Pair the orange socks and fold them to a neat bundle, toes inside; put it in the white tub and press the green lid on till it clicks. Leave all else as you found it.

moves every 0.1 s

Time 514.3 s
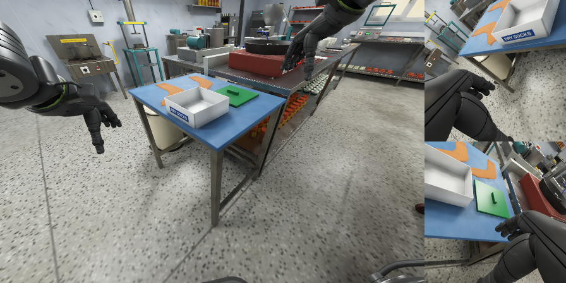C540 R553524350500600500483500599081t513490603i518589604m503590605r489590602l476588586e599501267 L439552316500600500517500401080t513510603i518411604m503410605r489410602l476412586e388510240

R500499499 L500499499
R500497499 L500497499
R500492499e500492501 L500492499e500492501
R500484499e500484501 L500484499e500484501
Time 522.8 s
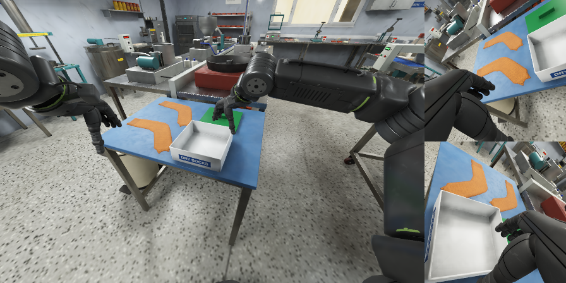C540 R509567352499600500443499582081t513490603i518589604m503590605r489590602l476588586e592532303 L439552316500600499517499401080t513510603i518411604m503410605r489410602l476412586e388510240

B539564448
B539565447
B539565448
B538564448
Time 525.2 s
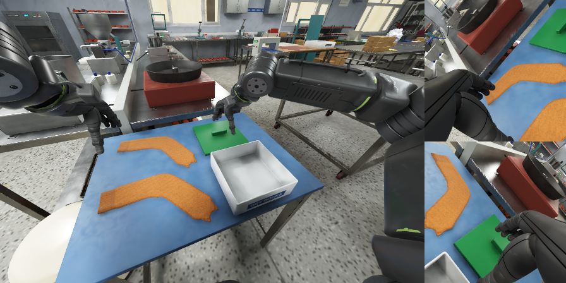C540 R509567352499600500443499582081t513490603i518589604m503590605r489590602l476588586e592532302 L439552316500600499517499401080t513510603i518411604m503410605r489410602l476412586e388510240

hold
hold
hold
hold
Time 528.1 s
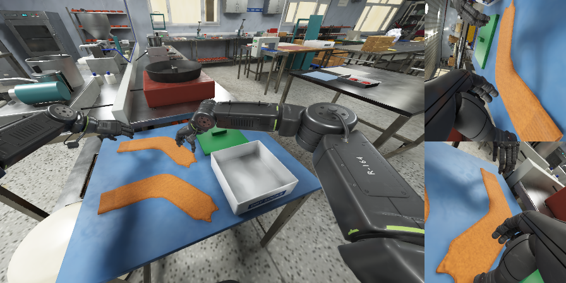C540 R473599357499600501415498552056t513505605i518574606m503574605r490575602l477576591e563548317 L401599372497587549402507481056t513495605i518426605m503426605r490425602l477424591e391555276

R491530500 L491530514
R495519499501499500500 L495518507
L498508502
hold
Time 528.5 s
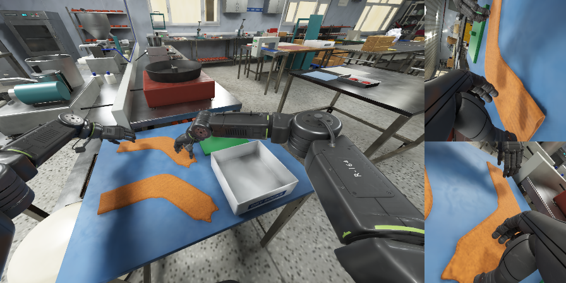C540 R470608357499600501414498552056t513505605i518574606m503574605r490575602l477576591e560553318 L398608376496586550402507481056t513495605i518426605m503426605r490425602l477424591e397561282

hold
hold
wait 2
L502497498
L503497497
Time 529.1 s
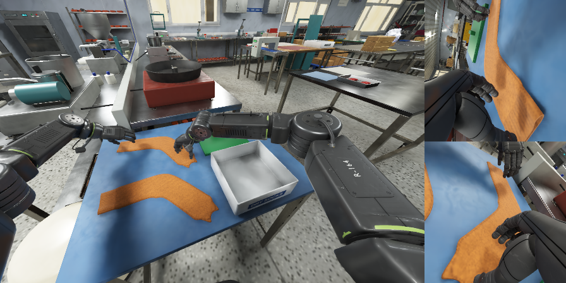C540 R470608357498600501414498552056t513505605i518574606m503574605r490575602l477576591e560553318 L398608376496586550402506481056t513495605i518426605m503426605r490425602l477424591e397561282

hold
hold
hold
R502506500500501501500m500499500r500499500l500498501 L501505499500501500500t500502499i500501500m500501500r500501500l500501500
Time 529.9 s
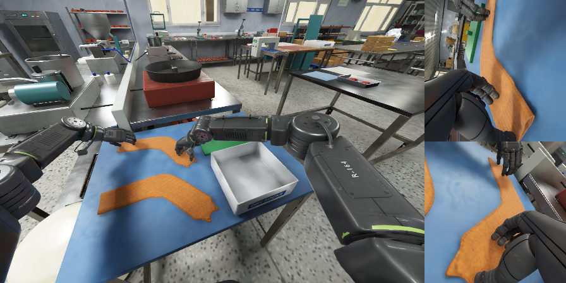C540 R470612357498600501415497552050t513508605i518570606m503570605r490570602l478569593e560554318 L398611376496586550402506482049t513493604i518431605m503431605r490430602l477429591e398563283

R500504500i500496500m500495500r500495500l499502498 L503502499i500505500m500505500r500505500l500506500
R499504501t501504500i500496500m500495500r500495500 L503502499t501495500i500505500m500505500r500505500l500505500
Ri500495500m500495500r500495500 L503502500t501495500i500505500m500505500r500505500l500505500
R499504501t500505500i500495500m500495500r500495500l500498499 Lt501495500i500505500m500505500r500505500l500505500
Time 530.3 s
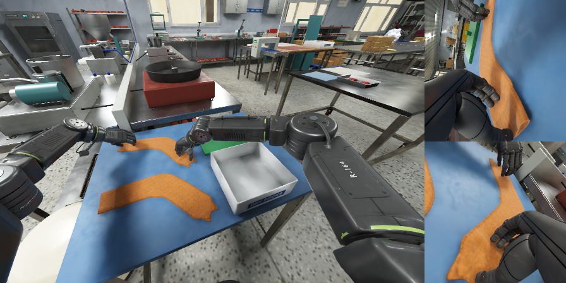C540 R470612358498600501415497552044t512509605i518566606m504565605r490564602l477570592e559554319 L399612377496586550402506482040t511488604i517435605m503437605r490436602l477436592e398563283

R499504502i500494500m500495500r500495500l500495500 L503501500i500505500m500505500r500505500l500505500
Rt500505500i500494500m500495500r500495500l500494500 Lt502495501i500505500m500505500r500505500l500505500
R499504502t501505500i500494500m500495500r500495500l500494500 L503501500i501505500m500505500r500505500l500505500
Rt501505500i500494500m500495500r500495500l500494500 Lt502495500i501505500m500505500r500505500l500505500
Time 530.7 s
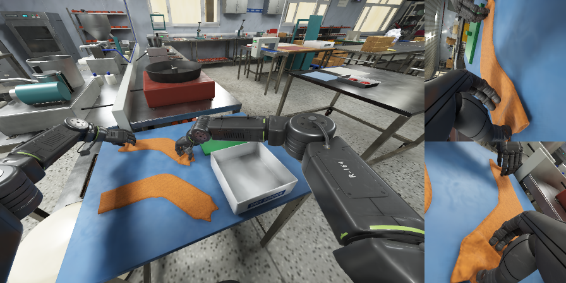C540 R469612359498600502415497552036t512511605i518559606m504559605r490558602l477564591e559555319 L400612377496586550402506482030t511484605i517439606m504443605r490442602l477442592e399563283

R499503501t500506500i500493500m500495500r500495500l500495500 L503502500t502494500i501506500m500505500r500505500l500505500
Ri500493500m500495500r500495500l500495500 Lt501494500i500506500m500505500r500505500l500505500
R499504501t500506500i500493500m500495500r500495500l500495500 L502502499t501495500i500506500m500505500r500505500l500505500
R499504501t500506500i500493500m500495500r500495500l500495500 L502502499t501494500i500507500m500505500r500505500l500505500
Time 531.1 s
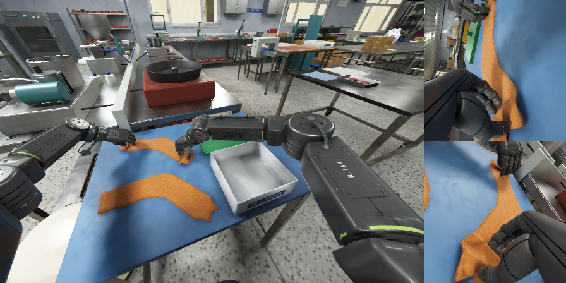C540 R469612359498600502415497552025t512515605i518553606m504554605r490552602l477558592e558555319 L401612377496586550402506482019t512478605i517443606m504449606r490448602l477448592e398563283

R499504501499500500500t500506500i500492499m500495500r500495500l500495500 L502502500t501494500i500507500m500505500r500505500l500505500
R499504501t500507500i500492499m500495500r500494500l500495500 L502502500t501494500i501508499m500506500r500505500l500505500
Rt501507500i500492499m500494500r500494500l500495500 L502502500t500494500i501509499m500506500r500505500l500505500
Rt501507500i500494499m500495500r500494500l500495500 Lt500494500i501509499m500506500r500505500l500505500
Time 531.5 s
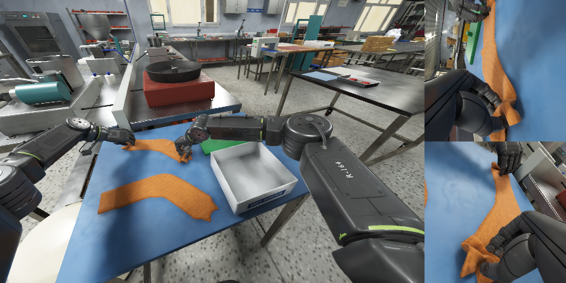C540 R468612360497600501415497552012t512522605i518545606m504548605r490545603l477551592e557555319 L401611377496586550402507482007t512472605i518449606m504456606r490454602l477455592e398563283

R501502499t501507500i500494499m500495500r500494500l500495500 L501501498t500494499i500502499m500506499r500506500l500505500
R502492496t500507500i500495499m500495500r500495499l500495500 L501492495t500493499i500501499m500505499r500506500l500504500
R503481492t500507500m500495500l500495500 L502480492t500493499
R503471490t500508499m500494499l500495500 L503470490
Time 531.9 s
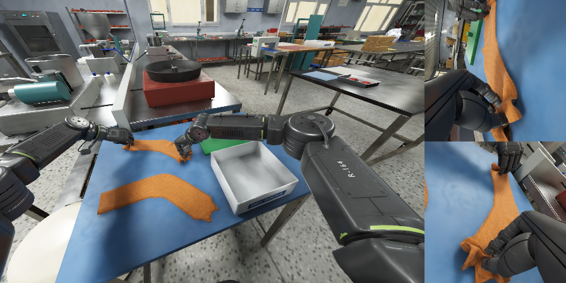C540 R469609358498600500415498552002t512527605i518541605m504542606r490539602l476545592e559553318 L402609376496587550402506482002t512469605i518450606m503459606r489461603l477460592e396561280

R504469488t500509499m500495499r500499500l500495500 L504468488i500502500m500503499
R503479492t501511497i499497499m500497498 L503478491t502483493i499509497m501507496
R502489496t502524491i498489496m501493496 Lt504471486i499516494m501511495
Rt504536482i497482491m501489493l501499500 Lt505464479i499520491m502514493
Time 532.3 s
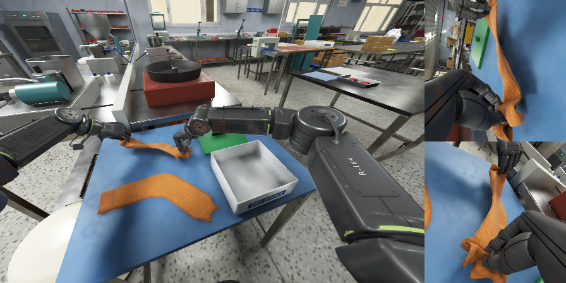C540 R469601356497600501415497552000t512529605i518543606m504542606r489538602l476541592e561550318 L402601373496586550402506482000t513466605i518453605m504458607r490462602l477460592e391557277

Rt505538479i497479489m501487493 Lm501514492
Li499518491
hold
hold
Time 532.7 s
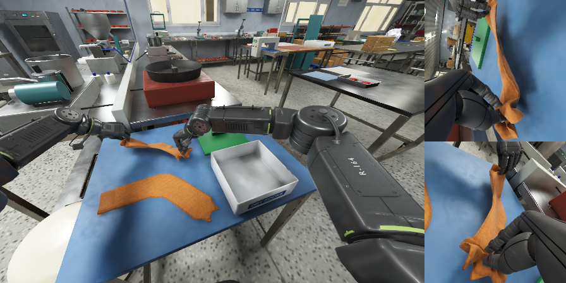C540 R469601356498600501415498552000t512530605i518542606m503542607r489538602l477540592e561549318 L402601373496586550402506482000t513465604i516452605m502459607r490462602l477460592e392557276

hold
hold
R501500499
R502499497500499500500t505538479 L503498496
R507497491500498500500 L506496486497498499500
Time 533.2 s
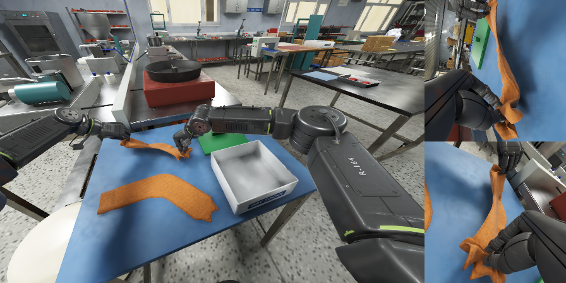C540 R469601355498600501415498552000t512530605i518542606m503542607r489538602l477540592e561549318 L403601373496586550402506482000t513465604i516452605m502459607r490462602l477460592e391557276

R512494484500496500500e516495497 L510493475493496498500
R518490475500494500500e524492495 L514489461489493498500
R522488469500492500500m502486492e529491493 L518487452486492497500
R525488466500491500500e530493492 L521487447484491496500
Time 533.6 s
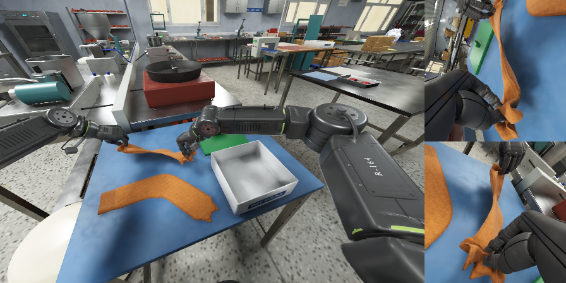C540 R476598347497600501411497545000t512530605i518542606m502542607r490538602l477540592e568547316 L408598359495592538404506473000t513465604i516452605m502459607r490462602l477460592e384553267

R525489464500491500500 L521488446484491496500
R523491462500492500500i497479489 L520491445485492497500
R522495459499494500500 L518495445487493497500
R519500456499495500500 L516500446491495498500
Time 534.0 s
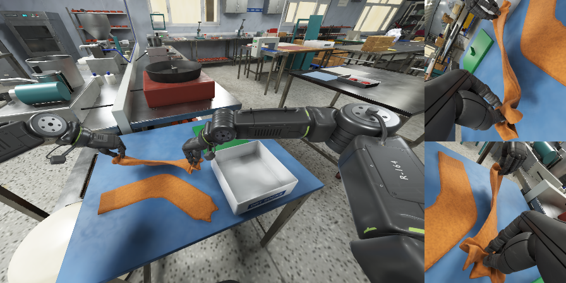C540 R483596333497600501407497537000t512530605i518542606m502542607r490538602l477540592e579546313 L414596340495598521407504462000t513465604i516452605m502459607r490462602l477460592e377549254

R517505454e520499491 L515504447494497498500e487501463
R514509452 L513509448
R511512452 L511512450
R508513457 L508514457
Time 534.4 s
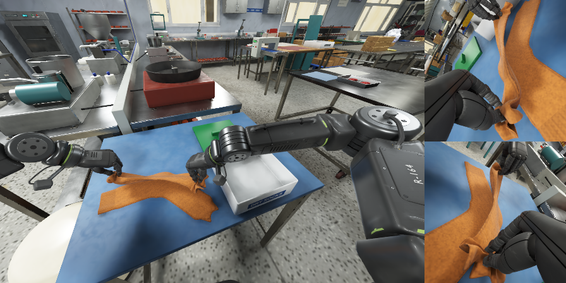C540 R488599317497600501406497535000t512530605i518542606m502542607r490538602l477540592e586546310 L419599322496598518408504461000t513465604i516452605m502459607r490462602l477460592e373550240

R505515465 L506515465
R503518474 L503518474
R501522482 L501521482
R500524489 L500524489
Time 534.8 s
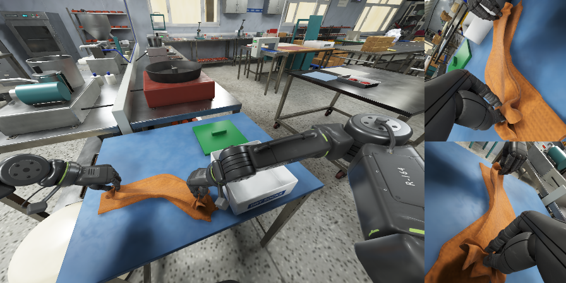C540 R489606308497600500406497535000t512530605i518542606m502542607r490538602l477540592e586550311 L419606313496598518408504461000t513465604i516452605m502459607r490462602l477460592e371554231

R500523495e497511503 L500523495
R501515498e497508501 L500515498
R501507499e499502501 Le501501503
R501502499e500503500
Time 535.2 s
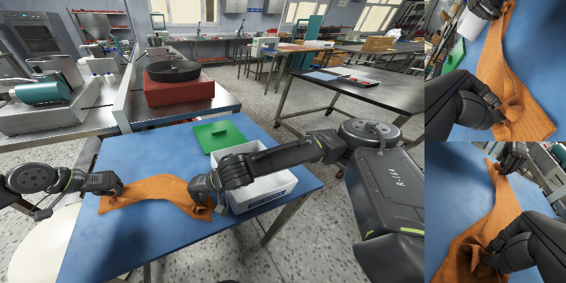C540 R489611308497600500406497535000t512530605i518542606m502542606r490538602l477540592e585553311 L419611312496598518408504461000t513465604i516452605m502459607r490462602l477460592e371555231

Re500501500 L501499499
hold
hold
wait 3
R502498497503500499500t505535481i498481490m502489494r500502501l499501501 L497488498t504469482i500517492m502511493r500498500l499499500
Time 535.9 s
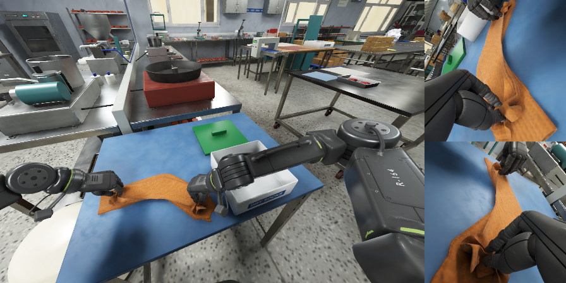C540 R489611308497600500406497535000t512530605i518542606m502542606r490538602l477540592e585554311 L419611312496598517408504461000t513465604i516452605m502459607r490462602l477460592e371555231

R504496495506500498500t502515494i500499499m501506500r499512503l496513503 L493475497t502487494i501504498m501496499r499490501l496490503
R505493492509500497500t500483501i500527502m500528501r498532503l497531501 L484458498499500499500t499516501i499485500m500481500r498475502l498476502
R506491491510500496500t500467499i500535500m499538499r500540499l500536497 L476448501498500497500t497531501i497477500m499471499r499470501l500471500
R506492491510500496500t500461499i499533498m499532497r500530498 L466445509496501495500t498535500i498477499r500475499l503476498
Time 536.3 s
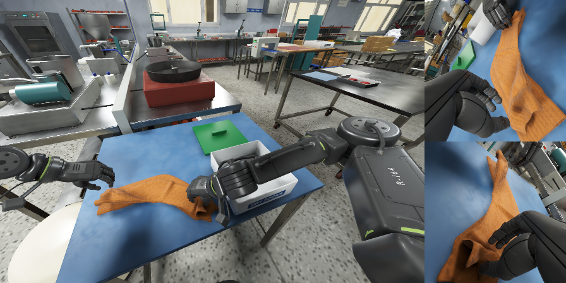C540 R490609306501599511406497535046t513512606i518569607m503572608r488572605l474571593e584552312 L413596312498599516408505461032t513482606i519436606m503437607r488436604l474435594e371554228

R505493493508500497500t500476498i499520497m500516497r502515497l502511497 L460447517494501492500t499521499i499485499m501487498r502487498l502488498e503484518
R503496496505500498500t500491499i500508499m500506499r501506498l502507497 L458451522493502491500t500507499i499494500m500493499r501494498l502493498e504481529
Rt500499500r501503499l501506497 L459455523493501491500i500499500l501497499
Rm500501500 L467465518495501493500
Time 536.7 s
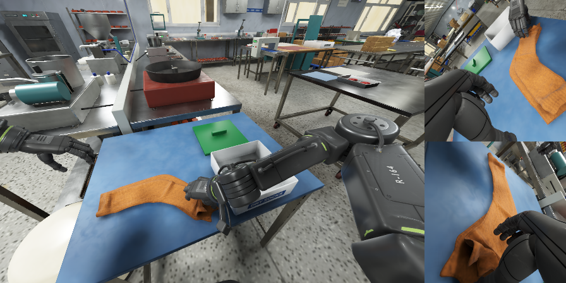C540 R491607304503599517406497535073t513497604i518582605m503582606r490582602l477578590e583551312 L398579319510599508408512462055t513495604i518426605m503427605r489427602l477425592e372548235

Rl500504498 L476475514496500495500i500501500m500499500
L487485507
L495493503
hold
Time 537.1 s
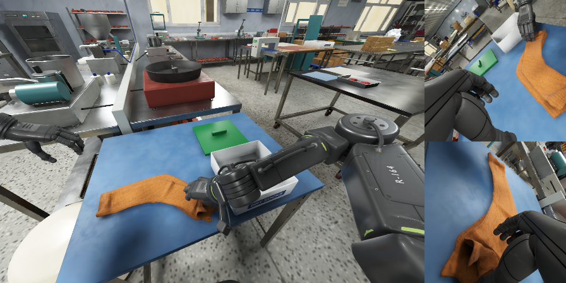C540 R491607304504599517406497535072t513497604i518582606m503582605r490582602l477579590e583551312 L394574322513599505409514462055t513495605i518427605m503427605r489427602l477425592e373546241

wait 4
L501500500
hold
hold
hold
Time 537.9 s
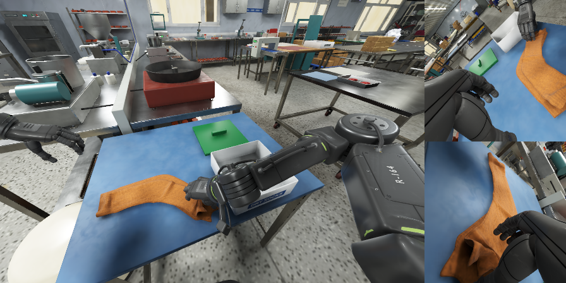C540 R491607304504599517406497535072t513497604i518582606m503582605r490582602l477579590e583551312 L393575322513599505409514461055t513495605i518427605m503427605r489427602l477425592e374546241

R501506499t500503500i500498500m500497500r500497500l500496502
R501511498500499500500t500505500i500496500m500495500r500495500l500494502
R501514498t500505500m500495500r500495500
R501512499t500505500i500496500m500495500r500495500l500495500
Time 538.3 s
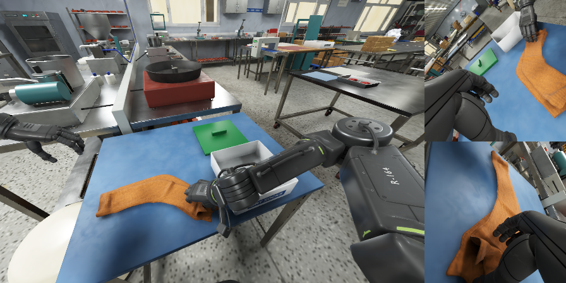C540 R491611304503599517406498534063t513502605i518578606m503577605r490577602l477573592e583553312 L393575322513599505409514461055t513495605i518427605m503427605r489427602l477425592e374546241

R501508499t500505500i500496500m500495500r500495500l500496500
R500504500t500505500m500495500r500495500l499497500
Rt500505500i500495500m500495500r500495500l499496500
R500503501t500505500m500495500r500495500l500496500
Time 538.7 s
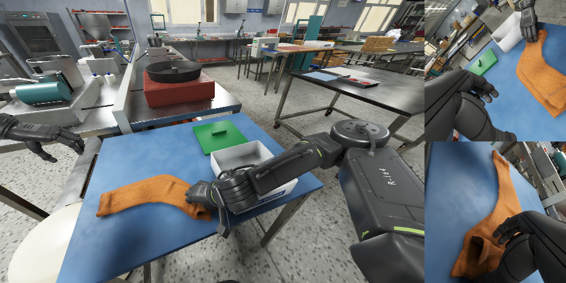C540 R491612305503598517406497534056t512506604i517577605m503572605r490571602l477568592e583555313 L393575322513599505409514461055t513495605i518427605m503427605r489427602l477425592e374546241

R500503501t500505500i500495500m500495500r500495500l500496500
R500503501t500505500i500494500m500495500r500495500l500496500
R500503501t500505500i500494500m500495500r500495500l500496500
R500503501t501505500i500494500m500495500r500495500l500496500
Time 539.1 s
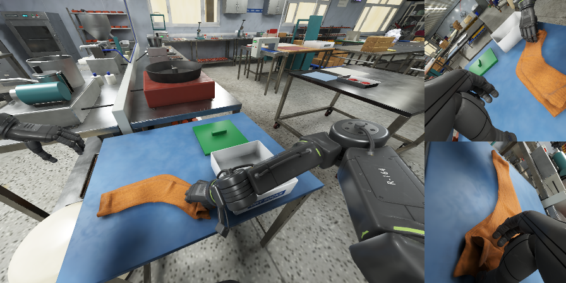C540 R490612305503598517406497534048t512510604i517573605m503568605r490565602l477563592e582555313 L393575322513599505409514461055t513495605i518427605m503427605r489427602l477425592e374546242

R500503501t501505500i501493500m500495500r500495500l500496500
Rt501505500m500495500r500495500l500495500
R500503500i501494501m500495500r500495500l500495500
R500503500500500499500t500504500i500494501m500495500r500495500l500495500
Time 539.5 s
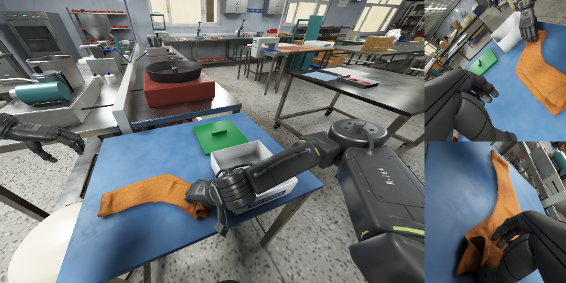C540 R490612305503598517406497534040t512514604i517570605m503564605r490560602l477558592e582555313 L393575322513599505409514461055t513495605i518427605m503427605r489427602l477425592e374546241

R500503500t500504500m500495500r500495500l500494500
R500503500t500504500i500495500m500495500r500495500l500494500
R500503501t500504500m500494500r500495500l500494500
R500503501t500504500i500495500m500494500r500495500l500494500
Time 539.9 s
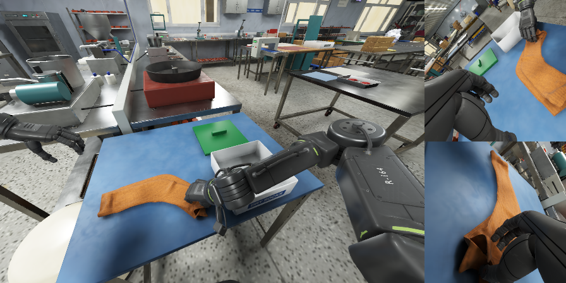C540 R489612306503598517406497534031t512518604i517567605m503558606r490553602l476550592e581555313 L393575322513599505409514461055t513495605i518427605m503427605r489427602l477425592e374546241

R500503501t500505500m500494500r500495500l501494500
Rt500505500i501495500m500494499r500495500l501494500
R501503501t500505500i501495500m500494499r500495500l501494500
R501503501t500505500m500494499r500495500l500494500
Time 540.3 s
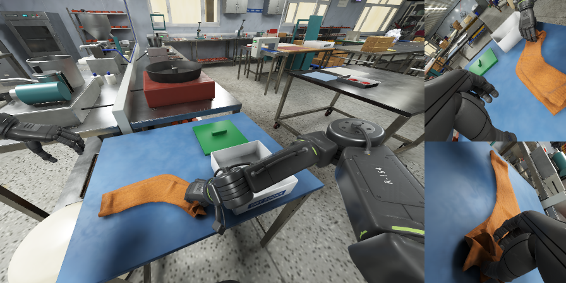C540 R489612306503598517406497534021t512524605i518563605m503552605r490547602l477543592e581555314 L393575322513599505409514461055t513495605i518427605m503427605r489427602l477425592e374546241

R500503501t500505500i500495500m500495500r500495500
Rt500505500m500495500r500495500
Rt500505500i500496500m500495500r500495500
R500502500t500506500i500496500m500495500r500495500
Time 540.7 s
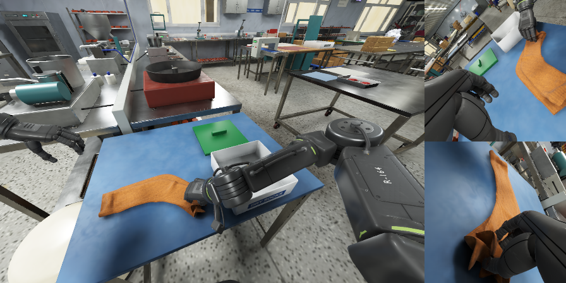C540 R488612306503598517406497534013t512528605i517560605m503547606r490541603l477540592e580555314 L393575322513599505409514461055t513495605i518427605m503427605r489427602l477425592e374546241

R496493504496498500500t500506500m500494500e496488500
R490482508492495500500t500507499i500496500m500494499 Le501496500
R483470513489493501500t500508499i500496500m500493499
R478463515488491501500t500508499i500496500m501493499
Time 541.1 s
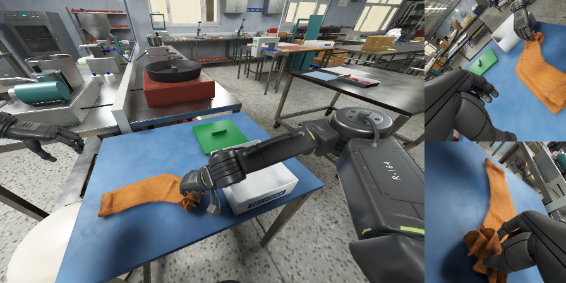C540 R484605309502600508404500528006t513531606i517556605m502544607r490539603l477540592e579548313 L393574322513599505409514461055t513495605i518427605m503427605r489427602l477425592e374544241

R471464519490489500500t500504499i500496500m501497498
R465469522493488499500t500503499i500495500m501497498
R459475524496486498500i500495500
R456481523498485496500i500495500
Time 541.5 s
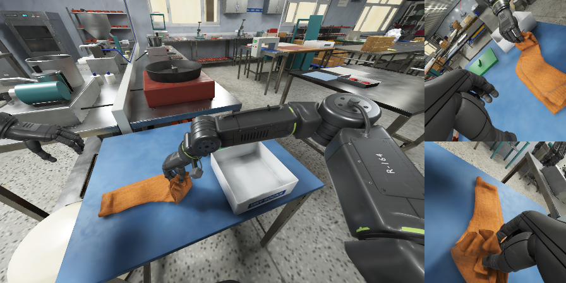C540 R473595316504600500401504515005t513530606i517552606m503544607r490539603l477540592e569541316 L393574322513599505409514461055t513495605i518427605m503427605r489427602l477425592e374544241

R453491517499482495500i500494500
R451501510500480494500i500494500
R450512501501479494500i500493500
R452519494501479494500i500492499e436518498
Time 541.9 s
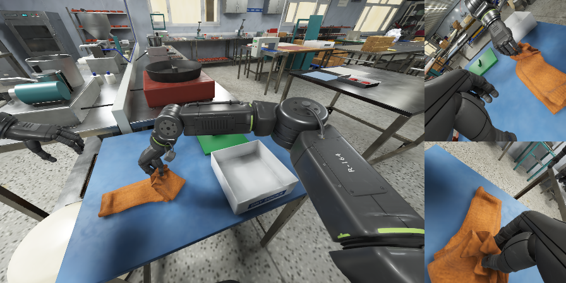C540 R454595321512599501401512489004t513529606i518547607m503543607r490539603l477540592e548545318 L394574322513599505409514461055t513495605i518427605m503427605r489427602l477425592e374544241

R459524491502481495500i500491498e444516494
R467526491502483495500t500513497m500495498e453521492 L502499499
R476527493502486495500t502527490i499487495m501492496e460528492
R482524494502489496500t504539481i498481491m501488494 Le500501502
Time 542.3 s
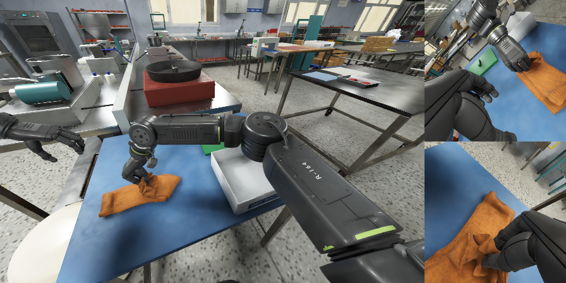C540 R442605318518598505407519469002t514529606i520544606m503544607r490539603l477540592e530553315 L394575322513599505409514461055t513495605i518427605m503427605r489427602l477425592e374545241

R491517496502493497500t504542476i497479489m502486492
Ri496479489m500485492
R500502499t504541477i497478489
R501500499t504541477
hold
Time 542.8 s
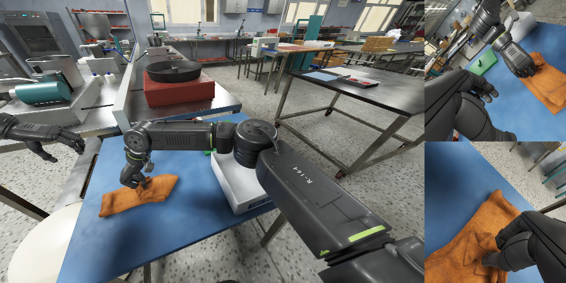C540 R440608318520598508409521465001t514530606i519545606m504544607r490539603l477540592e525556314 L394575322513599505409514461055t513495605i518427605m503427605r489427602l477425592e374545241

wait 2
R499489499t503536482i497482492m500489494r499503500l499503501
R499478498500501501500t500512495i499503500m499507499r498516502l497513502
R504473499499503503500t498481500i500524501m500526501r498530502l498531501
R513475501499507507500t499470499i500530499m500532499r499532500l500530499
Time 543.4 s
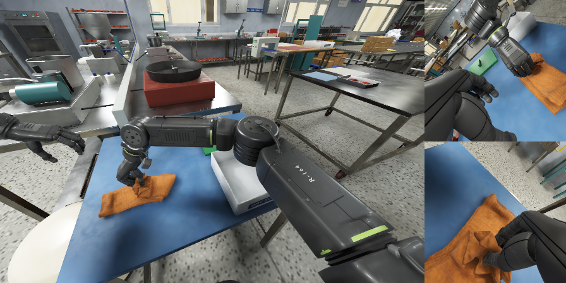C540 R440602317518598507408520466007t514532605i518551607m502552607r488553605l474553594e526554314 L394575322513599505409514461055t513495605i518427605m503427605r489427602l477425592e374545241

R526483504498513511500t499465498i499525498m502525498r501520498
R536490506497517514500t500481498i499514497r502508498l501511497e560498512
R542497507497519515500t500494499i499505499r502506498l502507498 Le500501502
R541502506497518515500t500501500e564508505
